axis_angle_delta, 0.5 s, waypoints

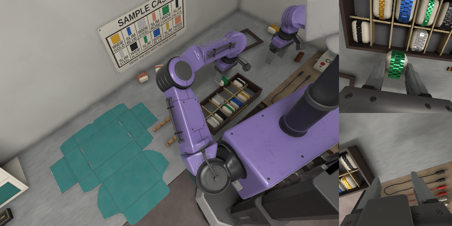R 380 -360 152, 0 0 -100, 3 -100 0, 66. L 435 -100 127, 7 3 -100, -15 99 2, 43. Base. Camera -12 357 846, 48 -17 -86, -48 -87 -10

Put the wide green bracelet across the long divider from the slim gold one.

right position: 0.0 0.0 0.0; rotation: 0.85 -0.53 -0.05 0.1
left position: -3.4 -5.4 -1.7; rotation: -0.04 0.06 1.00 2.3; gripper: 3.0
base: 0.0 0.0 0.0
